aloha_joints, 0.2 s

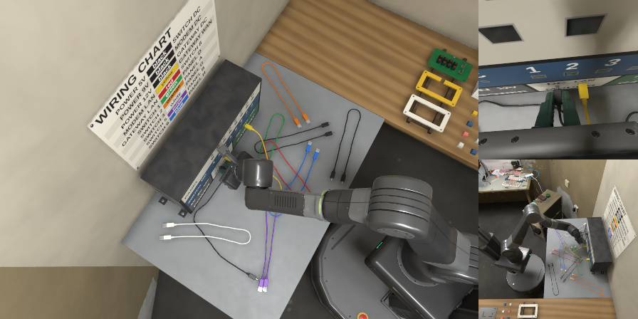R joints -31 50 76 -21 25 33, 693 272 830, 51 13 -85, 26 -97 0, 12. Torso joints 358. Base. Camera 436 434 1878, 23 -20 -95, -68 -73 -1
[-0.543, 0.867, 1.335, -0.359, 0.432, 0.569, 0.11, 0.358, 0.000, 0.000, 0.000]

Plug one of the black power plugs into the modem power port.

[-0.539, 0.881, 1.305, -0.353, 0.435, 0.557, 0.00, 0.358, 0.000, 0.000, 0.000]
